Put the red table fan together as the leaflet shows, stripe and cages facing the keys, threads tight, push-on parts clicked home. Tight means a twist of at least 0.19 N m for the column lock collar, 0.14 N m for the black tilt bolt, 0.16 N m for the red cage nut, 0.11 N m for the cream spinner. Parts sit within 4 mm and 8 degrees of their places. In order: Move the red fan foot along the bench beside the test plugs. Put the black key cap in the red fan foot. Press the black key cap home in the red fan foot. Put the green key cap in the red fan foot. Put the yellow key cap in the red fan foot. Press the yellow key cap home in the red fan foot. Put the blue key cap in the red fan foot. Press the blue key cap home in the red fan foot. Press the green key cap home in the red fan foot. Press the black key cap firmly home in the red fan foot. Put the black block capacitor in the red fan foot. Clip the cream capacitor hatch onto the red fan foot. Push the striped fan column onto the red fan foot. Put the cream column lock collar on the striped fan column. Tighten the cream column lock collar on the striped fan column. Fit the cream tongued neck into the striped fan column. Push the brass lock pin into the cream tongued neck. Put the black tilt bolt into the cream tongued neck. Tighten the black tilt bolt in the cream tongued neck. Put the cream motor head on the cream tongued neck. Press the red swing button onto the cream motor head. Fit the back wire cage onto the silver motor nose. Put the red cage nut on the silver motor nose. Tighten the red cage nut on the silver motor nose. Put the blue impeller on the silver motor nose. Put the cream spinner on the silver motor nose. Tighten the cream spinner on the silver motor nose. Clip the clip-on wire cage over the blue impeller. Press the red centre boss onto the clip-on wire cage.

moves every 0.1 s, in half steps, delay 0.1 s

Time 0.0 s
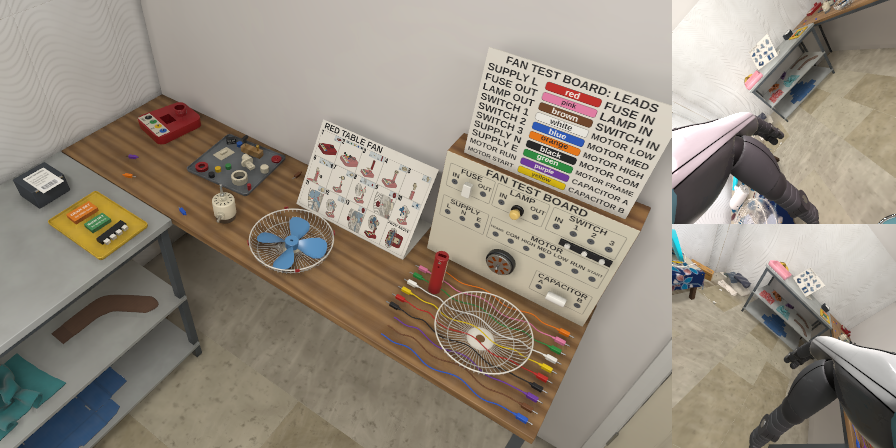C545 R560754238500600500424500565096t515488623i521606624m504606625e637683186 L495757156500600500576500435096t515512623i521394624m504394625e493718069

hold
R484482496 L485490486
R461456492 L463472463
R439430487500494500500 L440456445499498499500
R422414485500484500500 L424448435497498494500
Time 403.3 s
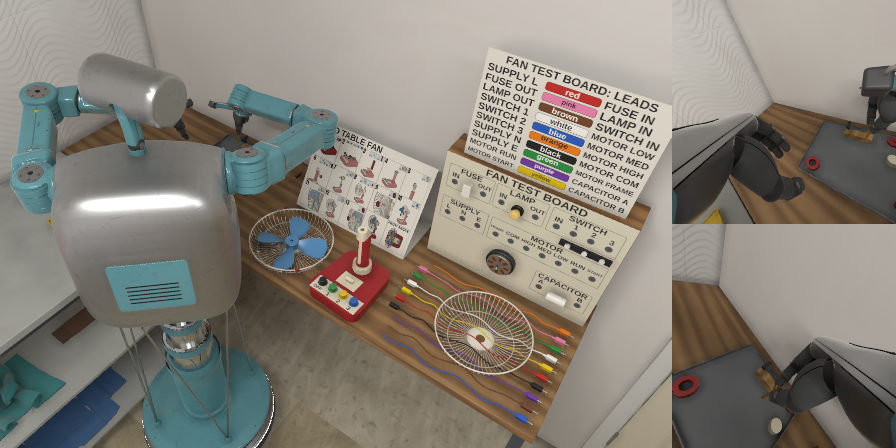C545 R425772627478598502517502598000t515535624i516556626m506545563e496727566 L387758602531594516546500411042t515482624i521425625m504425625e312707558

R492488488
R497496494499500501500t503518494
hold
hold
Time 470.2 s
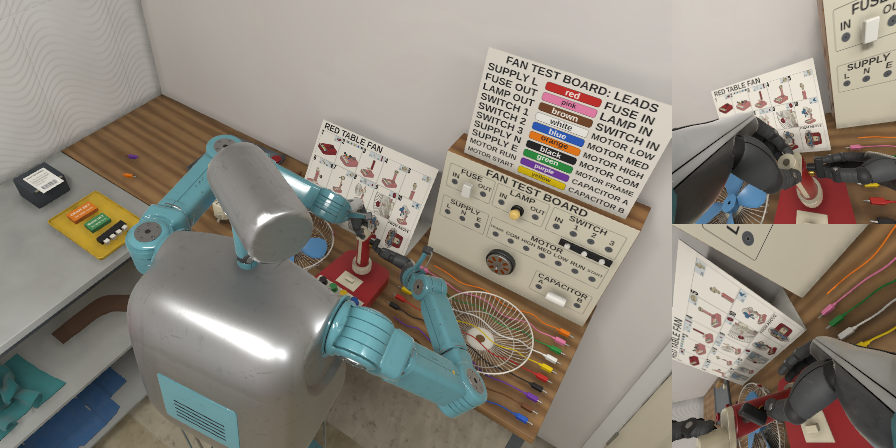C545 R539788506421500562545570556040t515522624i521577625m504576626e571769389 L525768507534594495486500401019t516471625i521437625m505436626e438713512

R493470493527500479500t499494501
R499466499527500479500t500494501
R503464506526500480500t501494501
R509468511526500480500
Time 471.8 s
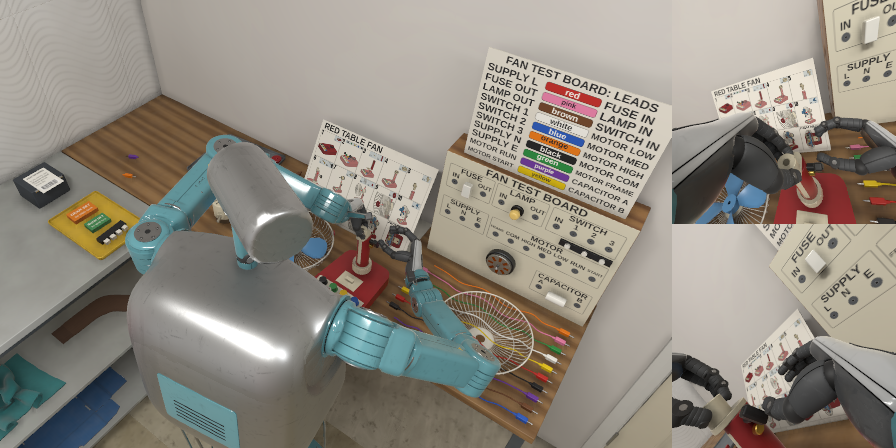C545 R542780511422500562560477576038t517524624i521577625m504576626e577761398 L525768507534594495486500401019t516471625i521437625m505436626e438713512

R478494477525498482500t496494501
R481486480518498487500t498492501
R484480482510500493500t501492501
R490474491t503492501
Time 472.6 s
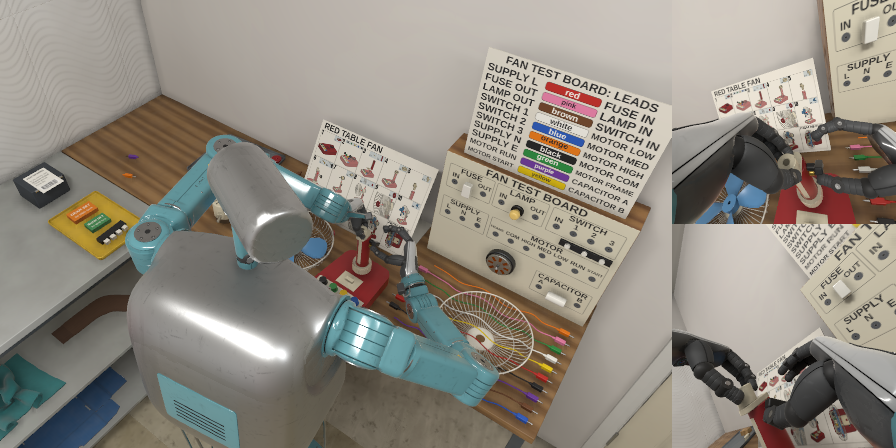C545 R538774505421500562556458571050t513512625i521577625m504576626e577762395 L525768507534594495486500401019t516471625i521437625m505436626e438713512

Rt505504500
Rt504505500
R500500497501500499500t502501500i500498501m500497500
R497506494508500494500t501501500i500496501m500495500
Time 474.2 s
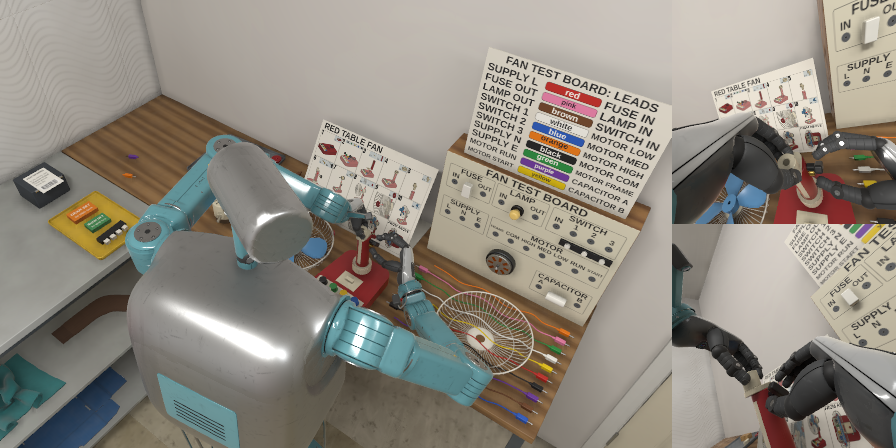C545 R536778503421500562551444565021t515527624i521562626m504563626e575765396 L525768507534594495486500401019t516471625i521437625m505436626e438713512

Rt500505500i500494500m500495500
Rt500505500i500494500m500494500
Rt500505500i500493500m500494500
Rt500501500i500497499m500498499
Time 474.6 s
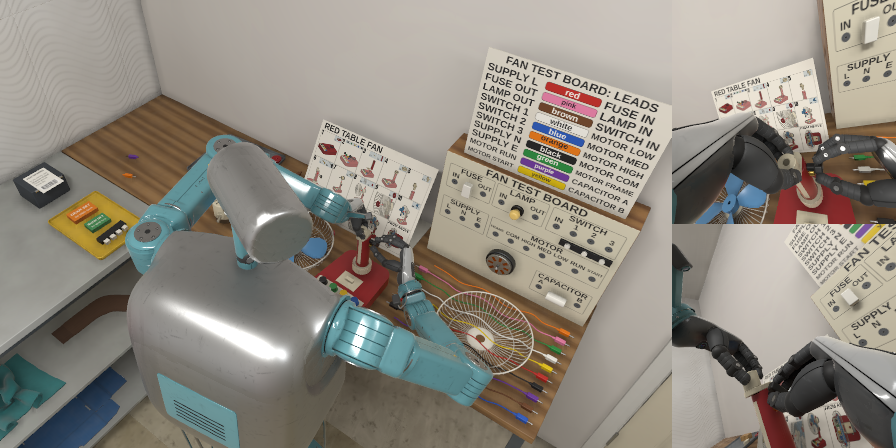C545 R536777503421500562551444565010t515532625i521556626m504558626e575765396 L525768507534594495486500401019t516471625i521437625m505436626e438713512

Rt501509497i500493496m500497497
Rt502517494i499488494m500494496
Rt502522492i499486493m500492497
Rt502520493m500493497 Lt503481494m500509496
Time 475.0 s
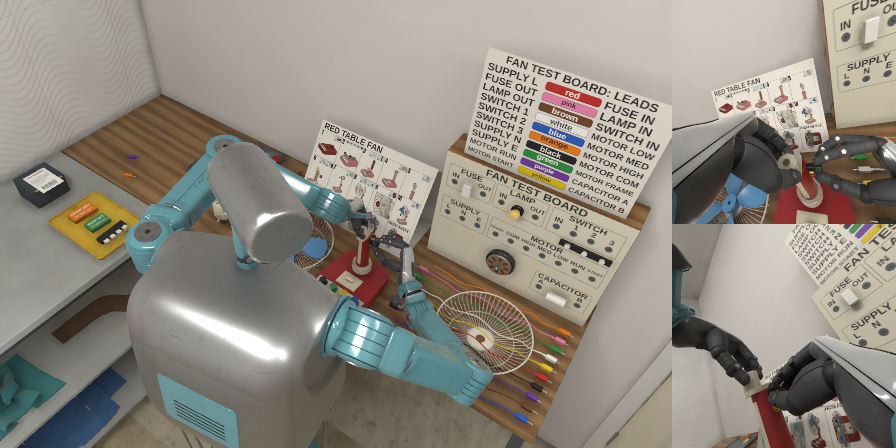C545 R536777503421500562551444565007t515534624i522554626m504557625e575765396 L525768507534594495486500401019t516471625i521437625m505436626e438713512

hold
hold
R501500499482500513500
R503500500466500526500
R501500499474500520500
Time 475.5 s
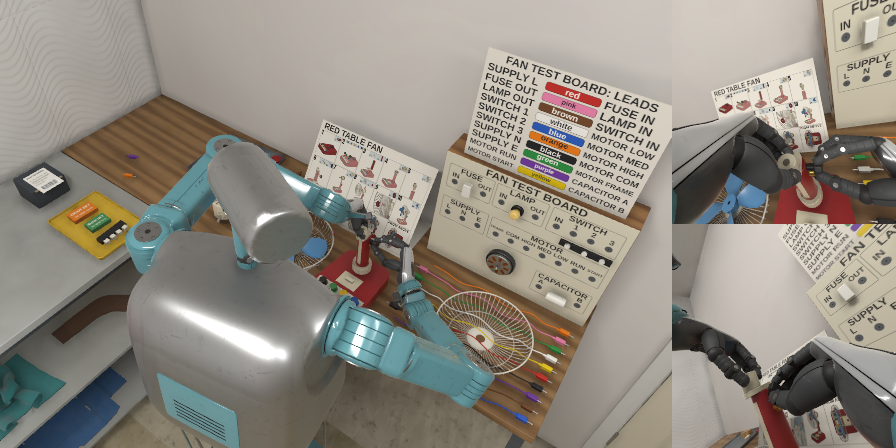C545 R536777503421500562556458571007t514534624i522554626m504558626e576764394 L525768507534594495486500401019t516471625i521437625m504436626e438713512

R501500499490500507500
Rt504519493m501491496
hold
R501500499499500501500
R501500499490500507500
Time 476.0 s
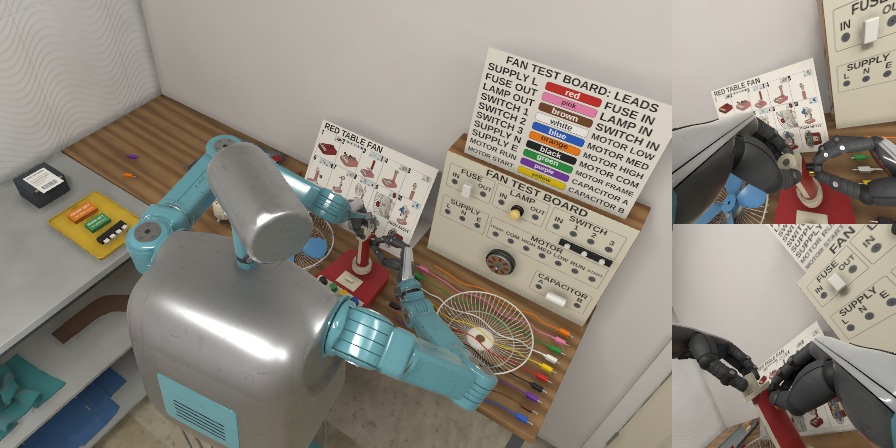C545 R536777503421500562557463573008t514534624i522554626m504558626e576763393 L525768507534594495486500401019t516471625i521437625m504436626e438713512

R501500499484500515500
R501502499475500521500
R501502499470500524500t505520493
R501502499473500521500
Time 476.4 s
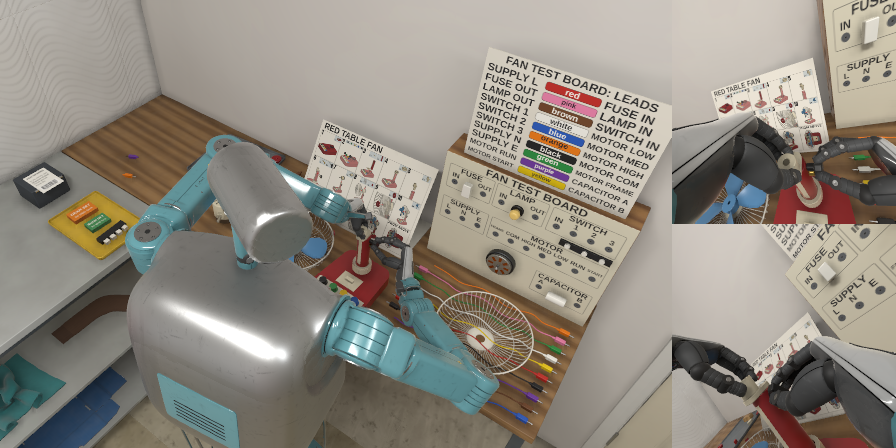C545 R536777503421500562561484577008t513533624i522553625m505559626e577763390 L525768507534594495486500401019t516471625i521437625m504436626e438713512

R501502499478500518500
R501502499488500510500t507520493
R501502499494500503500
hold
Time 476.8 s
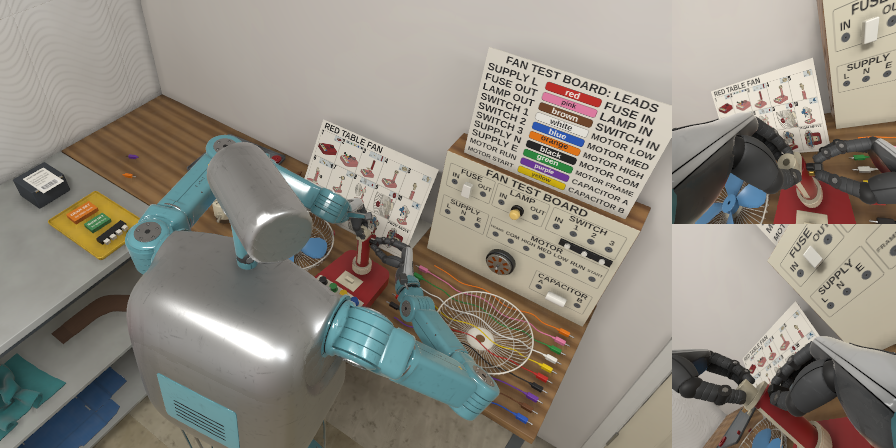C545 R536777503422500562562496578008t513533624i522553625m505560626e576764388 L525768507534594495486500401019t516471625i521437625m504436626e438713512

hold
R501502499490500507500t509524490i497486493m500487494
R500502500482500513500t510529487i497482491m500486493
R497500500478498518500
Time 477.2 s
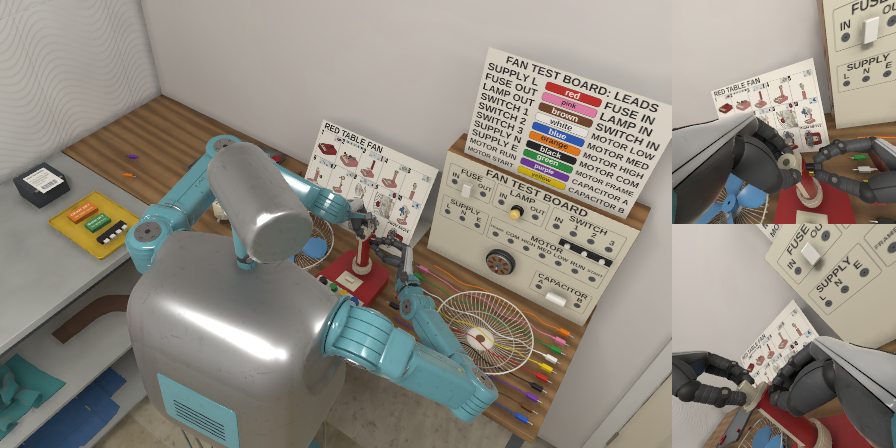C545 R536777504422500562562504578008t512533624i520553625m505559626e574766386 L525768507534594495486500401019t516471625i521437625m504436626e438713512

R499502499475498521500t511530487
R501502499475500521500m500485493
R501504499477502519500
R501504499482500513500
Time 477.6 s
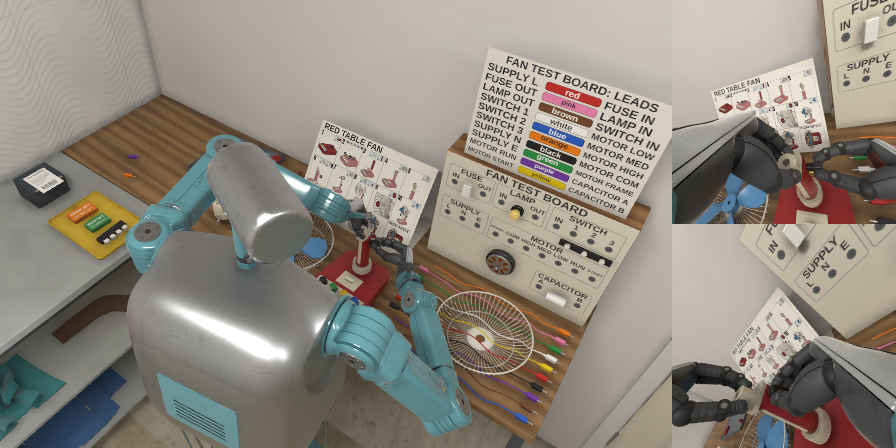C545 R536777504421500562560525576008t511534624i522552625m505561626e562777383 L525768507534594495486500401019t516471625i521437625m504436626e438713512

R500504497490500507500
Rt514530487i498484492
hold
hold
R500504497475500518500t515530486m500483492
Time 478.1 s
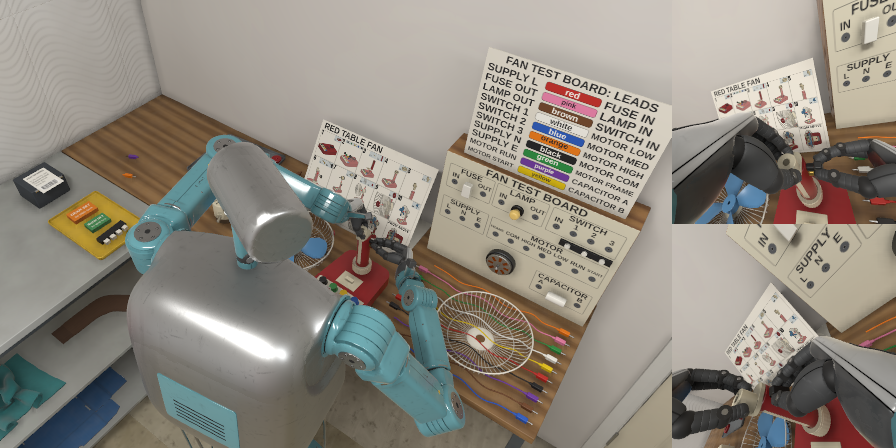C545 R536777504421500562559529575008t511534624i521552625m505561626e561777383 L525768507534594495486500401019t516471625i521437625m504436626e438713512

R500504497457500532500
R500506497466500526500t517530486m499484493
R500506497
Rt521531486i499486493
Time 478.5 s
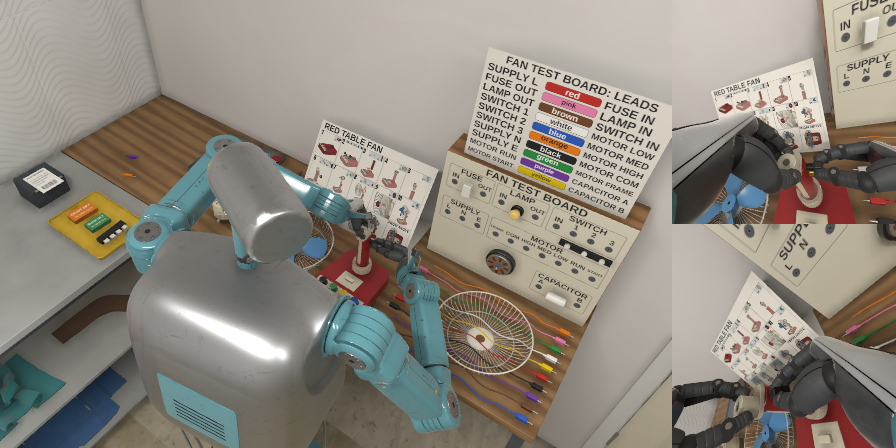C545 R536777504422500562554551567008t507534623i521550624m506563627e560779385 L525768507534594495486500401019t516471625i521437625m504436626e438713512

hold
R498508496497498503500
R498506496507498495500
R498506496515498487500t514524492i499491496m499486495 Lt502486496i499509497m501507498
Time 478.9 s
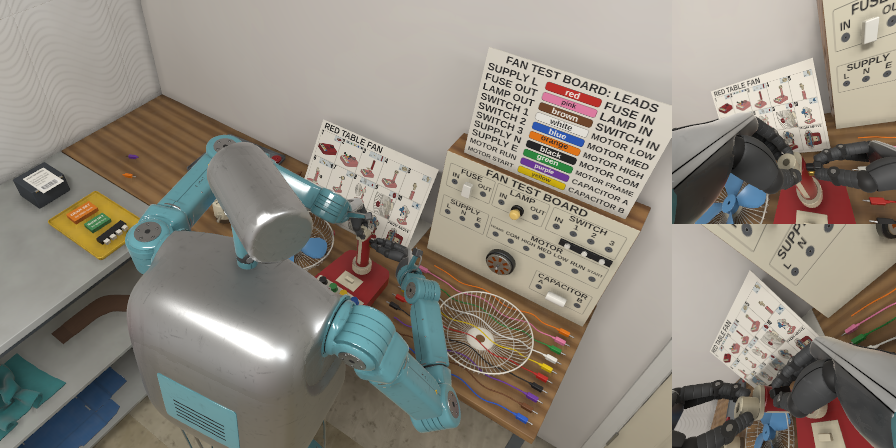C545 R536777504422500562555547569008t508534623i521550624m505563627e559779385 L525768507534594495486500401019t516471625i521437625m504436626e438713512

R498506496521500484500t506508498i500497498m500495498 Lt501495499i500503499m500502499
R498506496521500484500t499499500i500500499m501501500 Lt500501500i500499500m500499500
R500506497512498490500i500500499m500502500 Lt500501500i500499500m500499500
Rt498498499i500500499m500503500 Lt500502500i500499500m500499500
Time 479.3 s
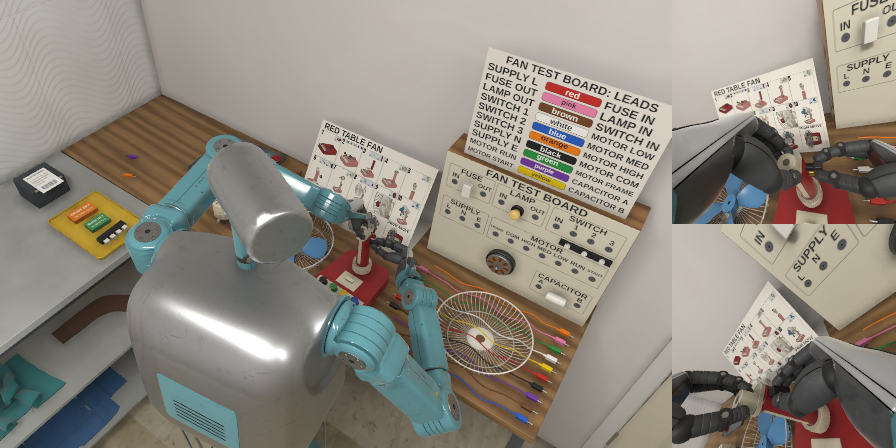C545 R536777503421500562559531575011t508533624i521553625m506564627e560778383 L525768507534594495486500401023t515472625i521435626m504434626e438713512

Rt499497500i500500499m500503500 Lt500502500i500498500m500498500
Rt501494500i500506500m500505500 Lt500505500i500495500m500495500
Rt504491501i500516500m499509499 Lt500510500i500490500m500489499
Rt506491501i500520500 Li500491500
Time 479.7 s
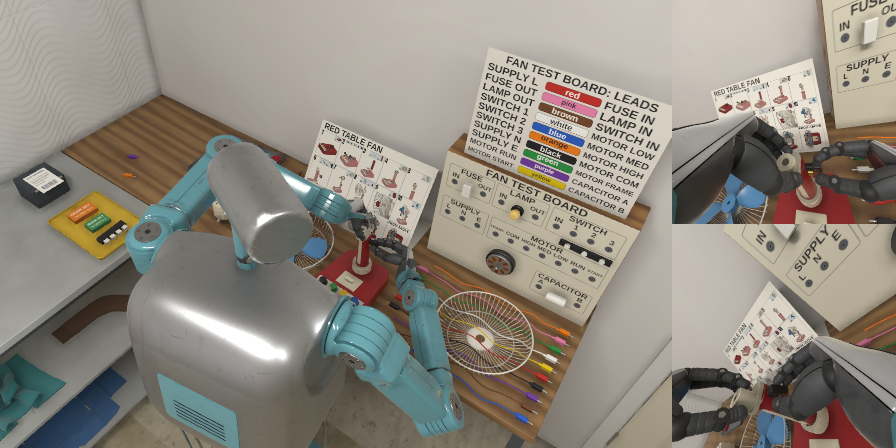C545 R536778503421500561558531575024t509527624i521561624m505570626e561778383 L525768507534594495486500401034t515478625i521429626m504428626e438713512

Rt505494501i500513501m499503499 Lm500495500
Rt504497501i500504501m499499500 Lt500502500
R499498501t502499500 L499500501m500501500
R500498503m500499500 L497500503
